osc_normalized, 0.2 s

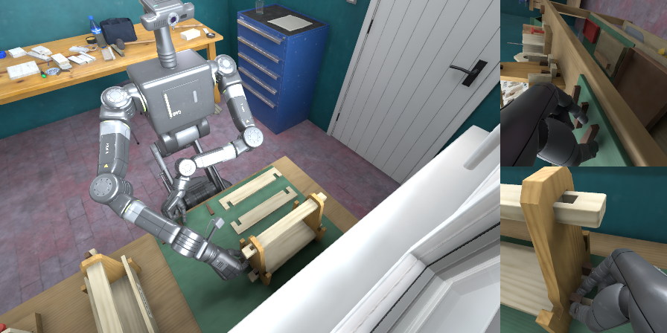R 666 -119 69, -7 62 -78, 100 3 -7, 2, tips 16 33 124, 16 55 126, 7 45 63, -10 43 56, -22 42 50. L 385 -235 24, 62 -4 -79, 6 100 0, 14, tips 15 -27 125, 15 -68 126, 7 -44 74, -10 -40 66, -22 -40 59. Base. Camera 908 -284 880, -52 39 -75, 59 81 1

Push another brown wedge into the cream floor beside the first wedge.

[0.000, 0.000, 0.000, 0.000, 0.000, 0.000, 1.00, -0.010, -0.045, 0.014, -0.006, 0.044, 0.020, 0.000, 0.000, 0.000, 0.000, 0.000, 0.000, 0.000, 0.000, 0.000, 0.000, 0.000, 0.000, 0.000, 0.000, 0.000, 0.87, -0.001, -0.038, 0.000, 0.003, 0.029, 0.000, 0.000, 0.000, 0.000, 0.000, 0.000, 0.000, 0.000, 0.000, 0.000, 0.000, 0.000, 0.000]
